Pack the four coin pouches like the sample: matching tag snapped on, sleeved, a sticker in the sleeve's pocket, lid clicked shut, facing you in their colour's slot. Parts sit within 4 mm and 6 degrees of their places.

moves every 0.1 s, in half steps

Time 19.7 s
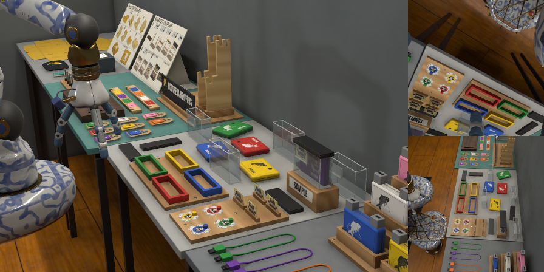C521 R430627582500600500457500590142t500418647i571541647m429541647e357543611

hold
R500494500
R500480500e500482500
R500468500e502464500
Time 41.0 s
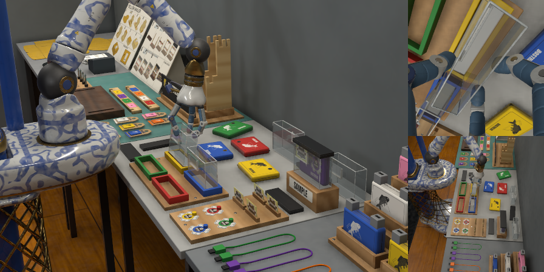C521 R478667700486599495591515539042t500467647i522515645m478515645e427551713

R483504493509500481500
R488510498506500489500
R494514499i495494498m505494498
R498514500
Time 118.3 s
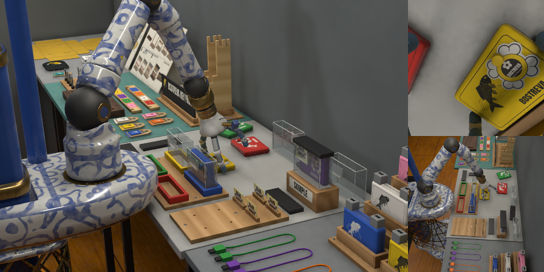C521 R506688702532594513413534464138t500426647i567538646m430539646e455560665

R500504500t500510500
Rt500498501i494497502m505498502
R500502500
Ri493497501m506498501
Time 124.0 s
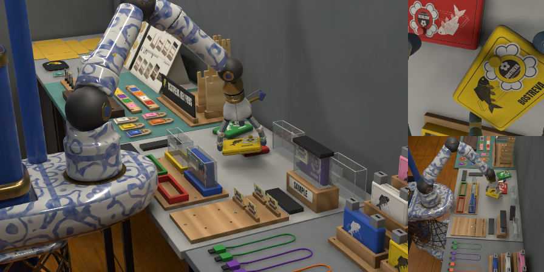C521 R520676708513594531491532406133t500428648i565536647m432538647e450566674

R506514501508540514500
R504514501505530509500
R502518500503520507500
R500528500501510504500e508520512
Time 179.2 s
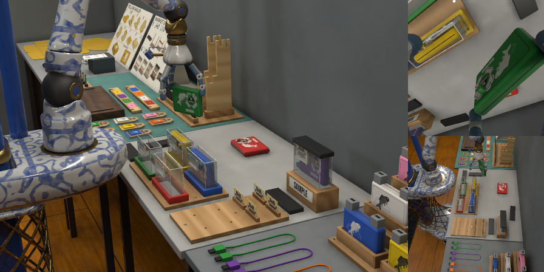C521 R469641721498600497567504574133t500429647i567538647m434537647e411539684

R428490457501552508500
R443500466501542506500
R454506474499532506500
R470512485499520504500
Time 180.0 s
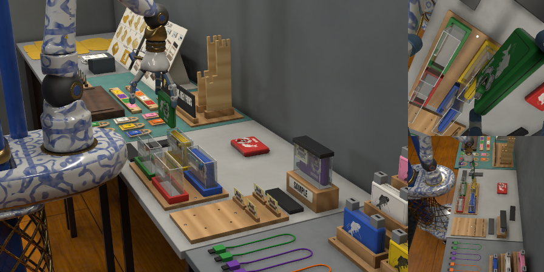C521 R454643712492600500590508543133t500429647i567538647m434537647e404536672

hold
hold
B498498500
B492493500
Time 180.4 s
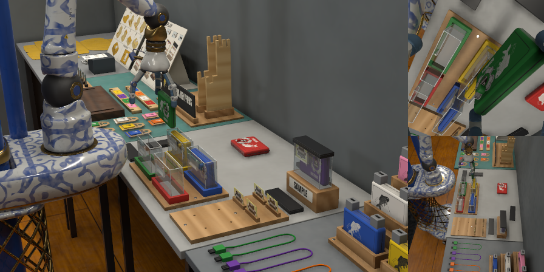C521 R453643711491600499590508543133t500429647i567538647m434537647e404536672

B484486500
B476479499
B471474499
B469472500
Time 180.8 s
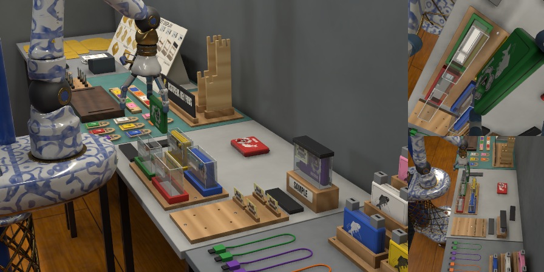C521 R447643698492600500590508543133t500429647i567537647m434537647e398536660

B470473500
B474477499
R500500500 B480482499
B488489500
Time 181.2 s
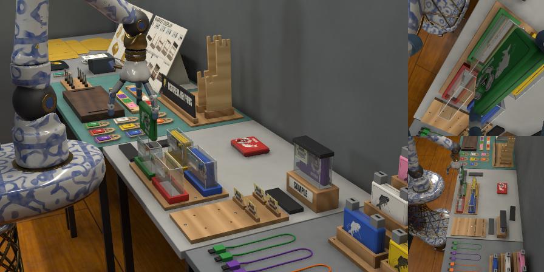C521 R441643684492600500590508543133t500429647i567537647m434537647e391536646

hold
hold
B500500500
hold
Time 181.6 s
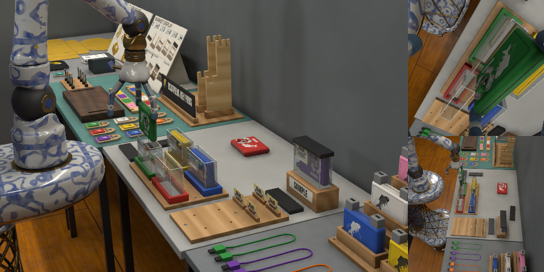C521 R441643684492600500590508543133t500429647i567537647m434537647e391536645

hold
hold
hold
hold
hold
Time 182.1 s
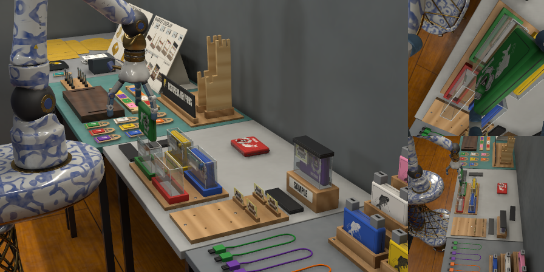C521 R441643684492600500590508543133t500429647i567537647m434537647e391536645

hold
R500500500
R500506498502498498500
R498512498503496496500
R498514500
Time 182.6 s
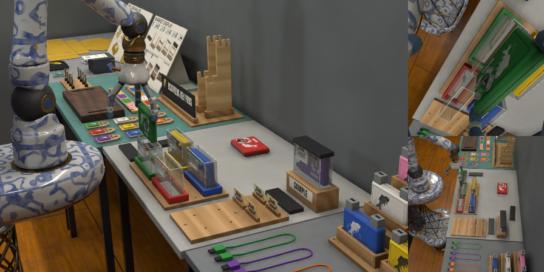C521 R441644684493600501589506545133t500429647i567537647m434537647e391536644

R500516500500498498500
R503512496
R503508496
R500514502494500497500
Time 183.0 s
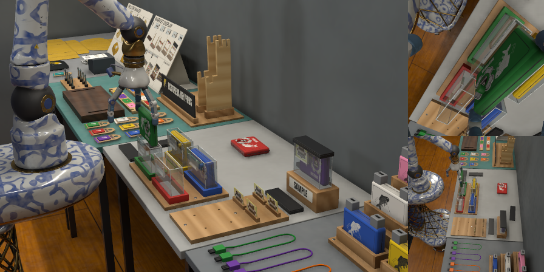C521 R441647683494600501589505545133t500429647i567537647m434537647e392536646

R501524508490500496500
R502532511492500499500
R505538505
R506538501500500502500
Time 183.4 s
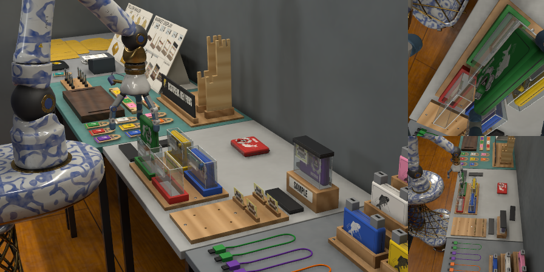C521 R442654685495600495589507545133t500429647i567538647m434537647e395537653

R504534501
R502530500
R500526500500500500500
R500520500
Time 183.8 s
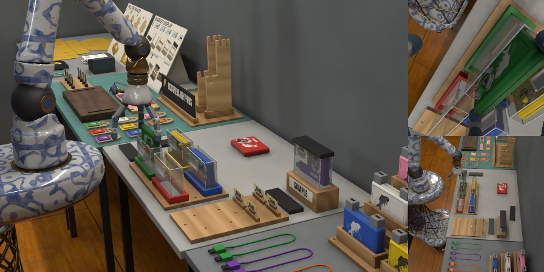C521 R442661685494600495589508545133t500429647i567537647m434537647e399539658

R500514500
R498508498502500498500
R498502498503500496500
R506496503497500504500
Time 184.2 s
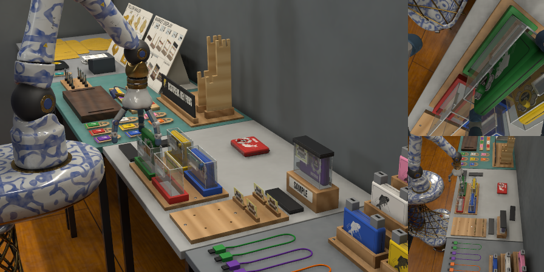C521 R442664685495600496589507545133t500429647i567537647m434537647e400540659

R513492506494500511500
R511496506
R504498501499500504500
hold
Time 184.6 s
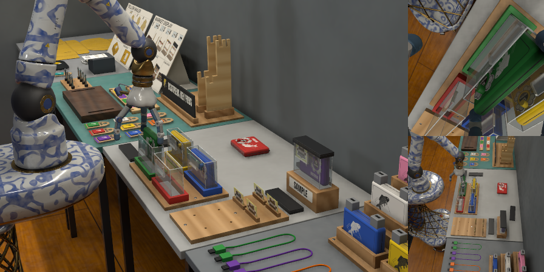C521 R444663686489599493588513545133t500429647i567537647m434537647e403541662

R500500500
hold
hold
hold
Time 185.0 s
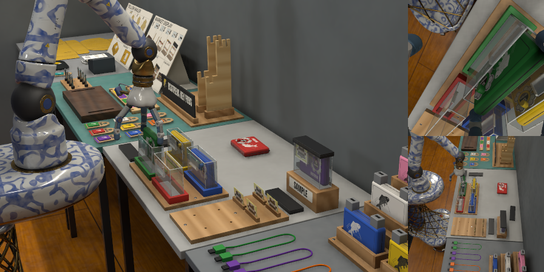C521 R444663686489599493588513545133t500429647i567537647m434537647e403541662

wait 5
Rt500497500i498500500m502500500
Rt500492499i502502499m497503499
R500498500t500488498i506504498m493505498
Rt500489498i506505498m493505498
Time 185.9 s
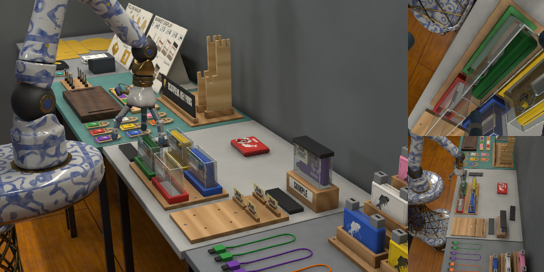C521 R444662686489599493588513545142t500419646i571540646m430540646e403541662

hold
hold
Rm499501500
hold
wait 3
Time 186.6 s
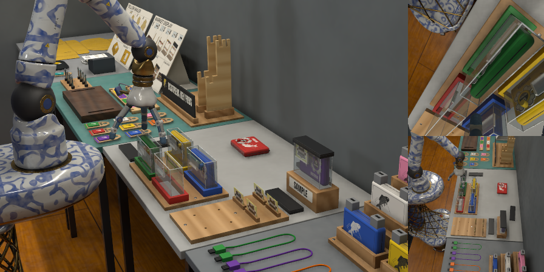C521 R444662686489599493588513545142t500415645i573543645m426543645e403541662

R508480503502492498500t500498498i503501498m498501498
R519464509503480496500t500497498
R535462518505462493500
R554468530510444492500t500499500
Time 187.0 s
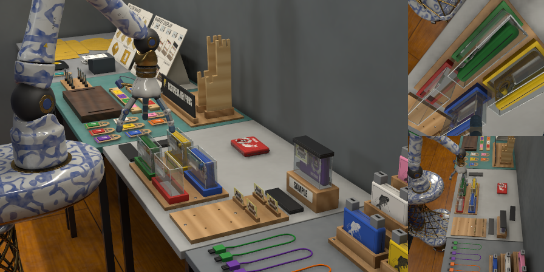C521 R450655689494600495577508564142t500412643i576544643m425543643e401540659

R563476535510434492500
R565480536508430489500
R565484538506430487500
R565486538504430487500
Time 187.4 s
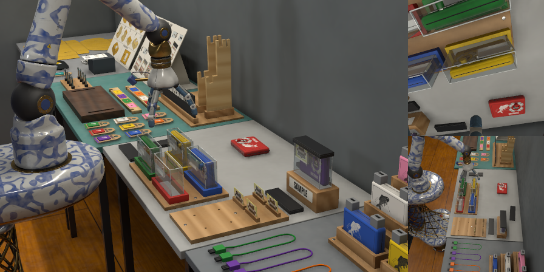C521 R464651697504600499534499594142t500412643i576544643m424544643e406542661

R565490536503430484500
R565494536501430484500
R565496536499430484500
R565496536497430483500
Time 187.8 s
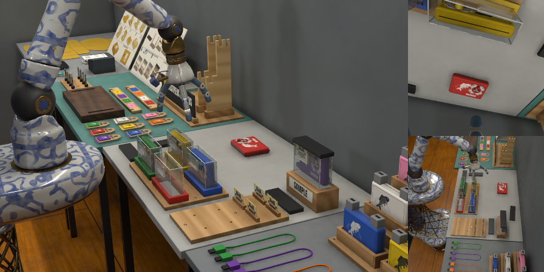C521 R477650705513599503486499599142t500412643i576544643m424544643e412545663

R563498535495430483500
R565502536495430481500e530520515
R565506538493432481500
R565508536490432478500
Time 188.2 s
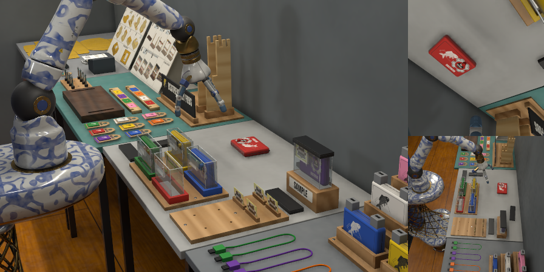C521 R492650713523597508438509578142t500412643i576544643m424544643e420550667

R565510536488432478500
R565514536488434478500
R565518536486434477500
R563524535484436477500
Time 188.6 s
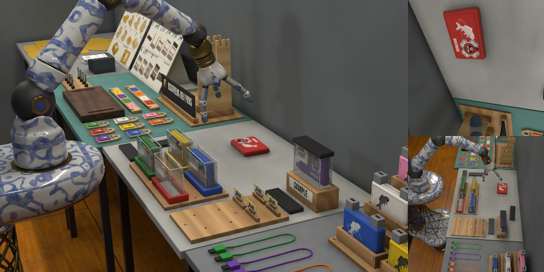C521 R509654722535593513409530529142t500412643i576544643m424544643e429557669

R565534536482436475500
R563544537480436474500
R559564533480440476500
R552578529481450479500
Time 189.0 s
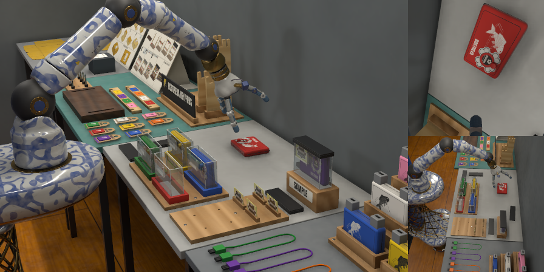C521 R523665730544588517414546480142t500412643i576544643m424544643e440569673

R533572520489468484500
R513558508495486491500
R502532502499496496500
hold
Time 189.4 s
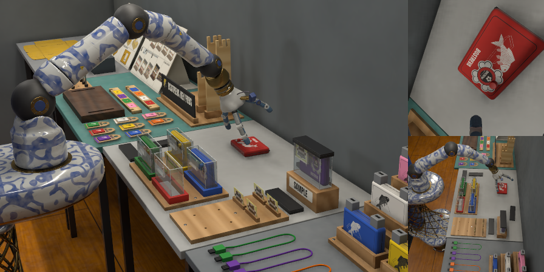C521 R526676732547587518419550469142t500412643i576544643m424544643e444578677

hold
hold
hold
R500512498
R503524496500502500500
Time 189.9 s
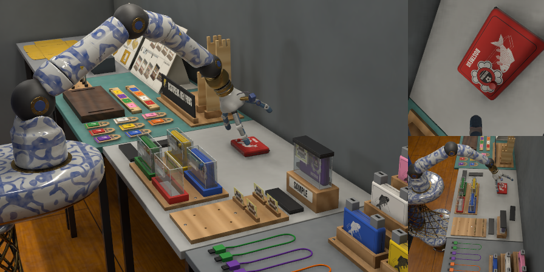C521 R526677731547587518419550469142t500412643i576544643m424544643e444578677

R503530496
R500528498
R500524498
R500520498
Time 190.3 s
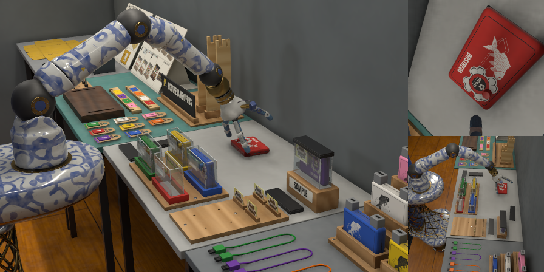C521 R527683731547587517419550470142t500412643i576544643m424544643e445582679

R500516500
R498512500
hold
hold
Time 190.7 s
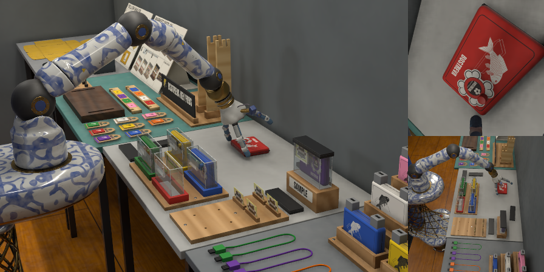C521 R527686731547587517419550470142t500412643i576544643m424544643e445583679

hold
R500500500t500508503i495498503m502499502
R500502500t500513503i491495503m507496503
R500504500t500512503i490494503m508495504
Rt500506501i492495501m508495502
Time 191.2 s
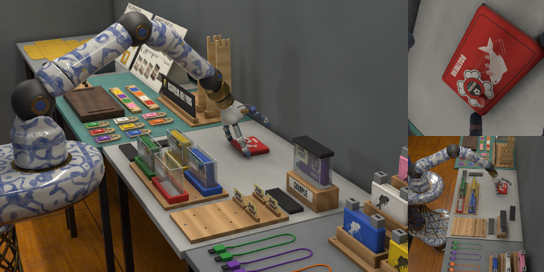C521 R527686731547587517419550470142t500423646i568539646m430540646e446583679

R500502500t500501500i491495500m509495501
R500502500t500501500i500501501m501500501
R500502500t500505500i500502501
R500504500t500509500m500502501
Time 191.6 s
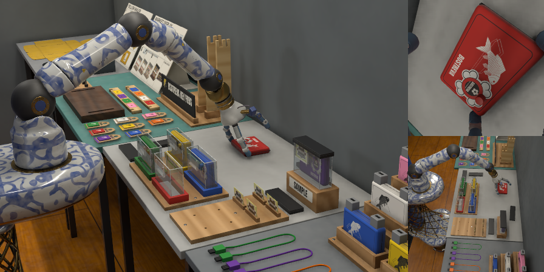C521 R527686731547587517419550470137t500427647i568538646m431539646e446584680

Rt500509499
R500504500t500497501i495498502m505498502
Rt500493501
hold
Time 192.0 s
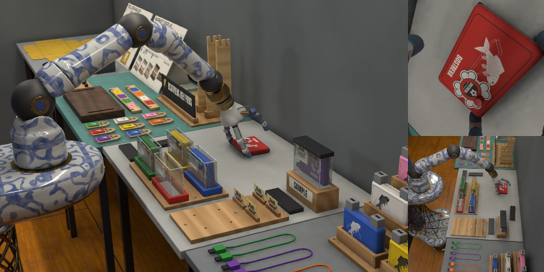C521 R527687731547587517419550470136t500429648i568538647m431539647e446584680

R500494500
R504484501m505499501
R508474501
R510468504
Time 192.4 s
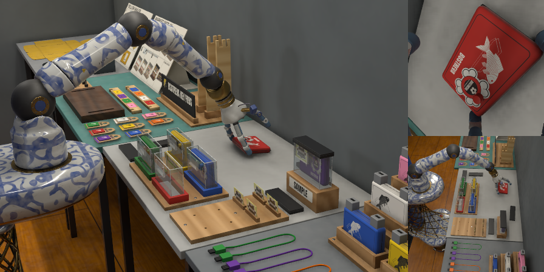C521 R527685731547587517419550470136t500427648i567537647m432538647e446583679

R517464507m504499501
R525458508
R531460509
R534462512
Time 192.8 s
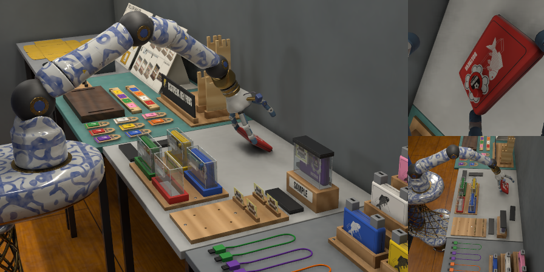C521 R532676733547587517419550470136t500427648i567537647m432538647e447583677

R538470515
R540476517502500500500
R534484512
R527490509
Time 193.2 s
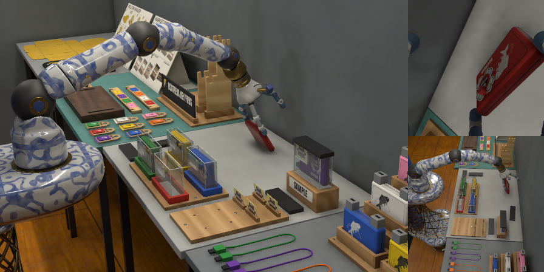C521 R540670736546587518419550470134t500427648i565537648m434537647e451591677

R515494507
hold
hold
R500500498
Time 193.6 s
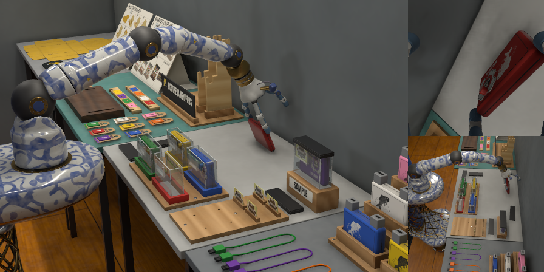C521 R542669737546587518419550470134t500427648i565537648m434537647e452593677

hold
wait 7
R500496500
R500490500
R500484500
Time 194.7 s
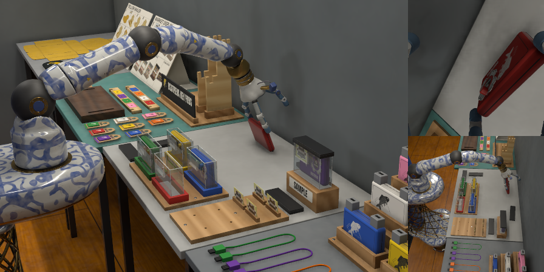C521 R543669737547587518419550470134t500427648i565537648m434537647e452593677

R496478497500504500500
R486472485505512505500
R476464474510522510500e484446487
R464462459514534515500
